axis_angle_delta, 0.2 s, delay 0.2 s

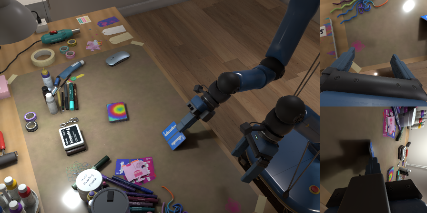R 689 -72 46, 79 -1 -62, 62 0 79, 0. L 622 178 99, 50 -4 -86, -34 -93 -15, 94. Camera 1086 613 944, -30 -64 -71, -90 44 -1

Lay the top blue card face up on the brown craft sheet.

right position: -0.1 0.0 -0.2; rotation: 0.75 0.09 -0.65 0.2; gripper: 1.6
left position: 0.0 0.0 0.0
